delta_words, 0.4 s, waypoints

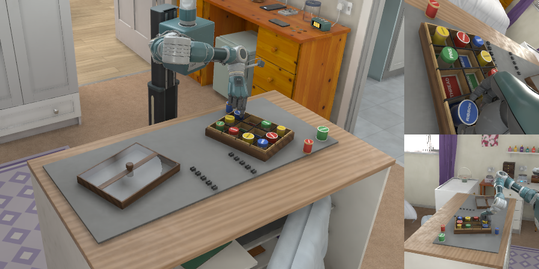R 189 902 1675, 0 100 -1, 11 -1 -99, 28, tips 15 16 124, 15 76 126, 6 44 74, -10 40 66, -21 39 59. Base. Camera 1913, 2 52 85, 100 -4 0

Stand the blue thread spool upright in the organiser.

R left 12 up 26 away 29 cw 5 close 1t500501500i500500500m500500500r500500500l499500499 B500500500
